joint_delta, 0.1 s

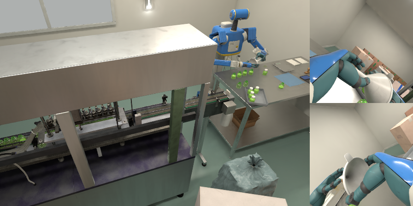R joints 35 56 -38 108 132 -22 19, 555 -40 1129, -21 97 -9, 97 22 5, 96, tips 15 -16 120, 21 107 123, 4 100 125. L joints 23 44 -33 138 -6 -52 137, 535 41 1155, 49 -87 -10, -87 -48 -6, 37, tips 15 -21 124, 24 -73 125, 6 -73 125. Torso joints 653. Base. Camera 2154 -1718 2236, -73 25 -63, 32 95 0

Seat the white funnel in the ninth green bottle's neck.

R482499524489510475484494t499504501i500497501m500494501 L497505504502504502500522t500512500i500488500m500489500 B500500500
